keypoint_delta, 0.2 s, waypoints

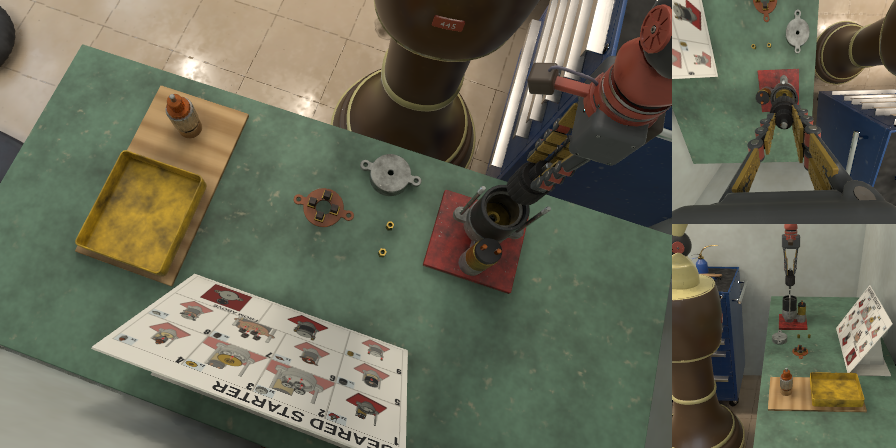R 288 585 246, 0 100 0, 32 0 95, 27. Base. Camera 1741, 1 96 28, 100 -1 0

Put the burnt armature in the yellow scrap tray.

R467496502509500525493499475 B500500500
